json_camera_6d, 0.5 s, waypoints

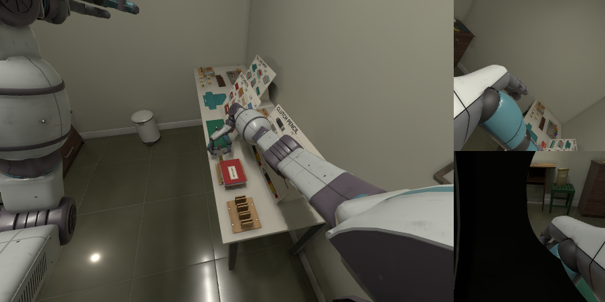R -37 21 959, 7 96 27, -99 9 -7, 17, tips 24 32 133, 26 84 136, 9 55 93. L -276 -356 423, 59 -33 74, 79 41 -45, 119, tips 21 14 152, 30 -130 154, 6 -130 154. Base. Head -22 46. Camera 749, 0 -69 -72
{"right": {"position": [-0.037, 0.021, 0.959], "rotation": [0.090, 0.262, -0.961, -0.993, 0.091, -0.069], "gripper": 0.017, "thumb": [0.024, 0.032, 0.133], "index": [0.026, 0.084, 0.136], "middle": [0.009, 0.055, 0.093]}, "left": {"position": [-0.276, -0.356, 0.423], "rotation": [0.152, -0.852, -0.500, 0.794, 0.407, -0.451], "gripper": 0.119, "thumb": [0.021, 0.014, 0.152], "index": [0.030, -0.130, 0.154], "middle": [0.006, -0.130, 0.154]}, "base": [0.000, 0.000, 0.000], "head": [-0.386, 0.803]}

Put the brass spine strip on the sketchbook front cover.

{"right": {"position": [-0.035, 0.044, 0.965], "rotation": [0.082, 0.255, -0.964, -0.994, 0.094, -0.059], "gripper": 0.018, "thumb": [0.024, 0.031, 0.133], "index": [0.026, 0.084, 0.136], "middle": [0.009, 0.054, 0.093]}, "left": {"position": [-0.276, -0.356, 0.423], "rotation": [0.152, -0.852, -0.501, 0.794, 0.407, -0.451], "gripper": 0.119, "thumb": [0.021, 0.013, 0.152], "index": [0.030, -0.130, 0.154], "middle": [0.006, -0.130, 0.154]}, "base": [0.000, 0.000, 0.000], "head": [-0.388, 0.803]}
